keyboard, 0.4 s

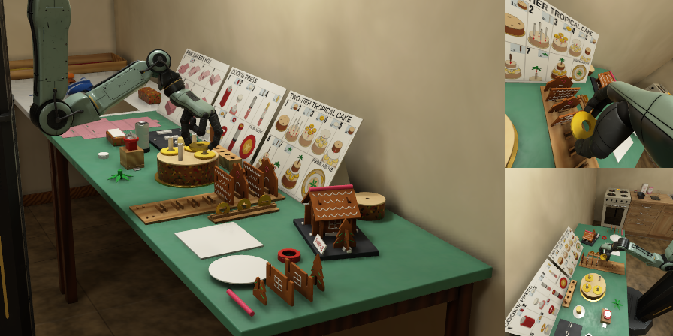R -150 671 2250, 1 100 -1, 93 -1 -37, 60, tips 19 15 149, 31 94 150, 8 94 150, -13 51 67. Base. Camera 855, 0 32 95, 100 0 0

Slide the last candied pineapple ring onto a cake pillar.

> a36 f5 w85 e2 x15
